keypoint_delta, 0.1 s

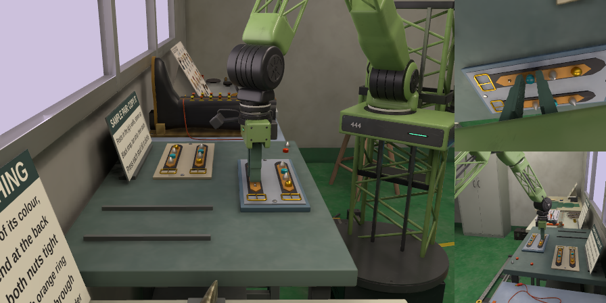R 56 362 937, 0 100 0, -9 0 100, 22. Base. Camera 1181, 0 30 95, 100 0 0

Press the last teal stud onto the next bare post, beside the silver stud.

R500495500501500493499500507 B500500500
